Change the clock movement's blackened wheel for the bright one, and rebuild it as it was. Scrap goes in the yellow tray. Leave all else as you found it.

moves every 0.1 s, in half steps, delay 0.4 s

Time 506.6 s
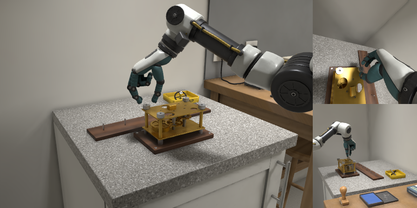C519 R495565434501600500400501502022t515528624i524565626m506565626r490540566l478539560e574540383

Rt501507497i499496498m500497497r500500499l501500499
Rt501513495i499494497m500494496r500500497l501500497
Rt502516495i498493498m500493497
Rr500500497l501500497
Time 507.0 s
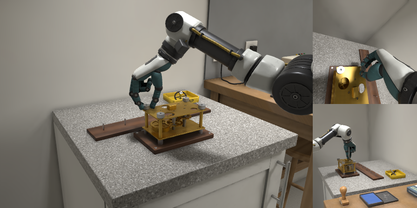C519 R495568434500600500400500502014t515532625i524560626m506561627r490540566l478539560e574540383

R500496497500504500500i498493498r500500497l500500498
R500496497500524500500i499492497r500500497l500500498
R500496497500552500500r500500497l500500498
R500496497500586500500
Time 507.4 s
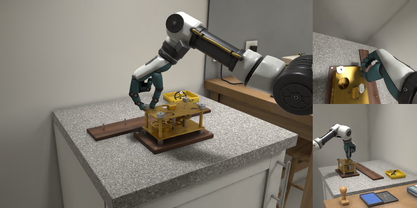C519 R495568434500600500400500502012t515533624i524560625m507561625r490540564l479539557e574540383

R500496497500610500500m499493497r500501497l500501498
R500496497502622499500
R500496497502628499500
R500496497502626499500t507514496r500501498l500501498
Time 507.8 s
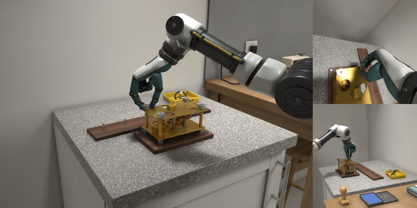C519 R495568434500600500403500523012t514533624i524560625m507561625r490540560l479540554e574544378

R500496497502626499500
R500496497502626499500t510514496m500492497r500501499
R499496496502626499500t510514496i497492497m500495498r499502499
R499496498502618499500
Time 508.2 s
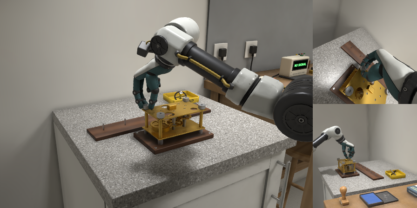C519 R495568434499600499448500586011t510534623i525559625m506561625r490541558l478541553e563547363

R498494497502612499500
R499494498500598497500
R500496497499580498500
R505494496500554500500
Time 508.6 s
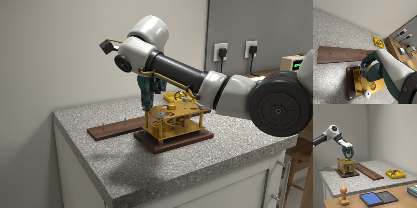C519 R495569434499600500527500596011t513534624i524560625m506559624r490542556l478541551e548537361

Rt502513496i499493498m499490496
hold
R505496494
Rt501513496
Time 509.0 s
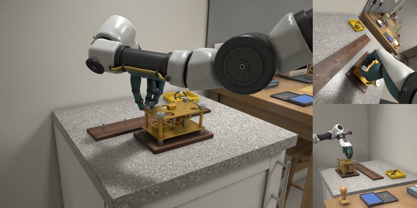C519 R494568435500600500576499565011t518535624i523559625m506562625r490543556l478541551e537520367

R504496495498494501500t500509497i499496499m500495498
R504496495498472501500t500502500i500499500m500499500
R504496495500448500500t500498500i500501500m500502500
R504498495500422500500t500496500i500503500m500504500
